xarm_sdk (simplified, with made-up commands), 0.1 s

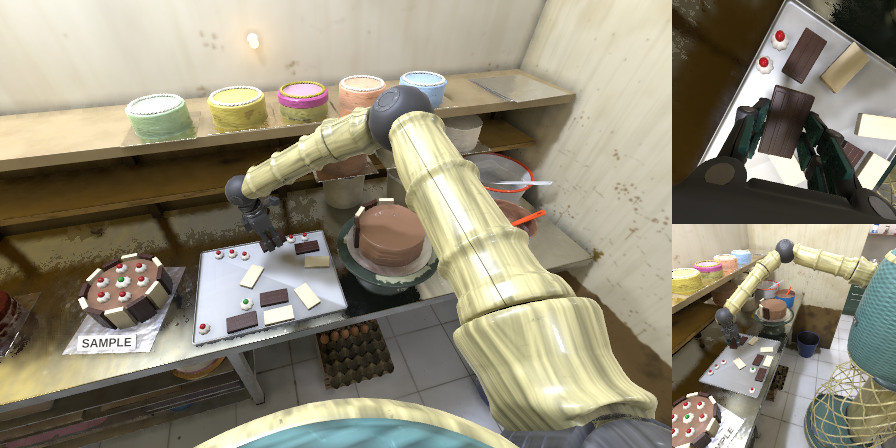R 844 -42 928, 6 -22 -97, -99 -17 -2, 46. Base. Camera 129 -27 1641, 69 -24 -69, -32 -95 0
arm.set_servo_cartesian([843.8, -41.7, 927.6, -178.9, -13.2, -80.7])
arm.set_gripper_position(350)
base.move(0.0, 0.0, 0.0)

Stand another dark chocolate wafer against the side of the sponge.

arm.set_servo_cartesian([811.7, -49.9, 950.3, -177.8, -22.4, -78.6])
arm.set_gripper_position(307)
base.move(0.2, 0.0, 0.0)
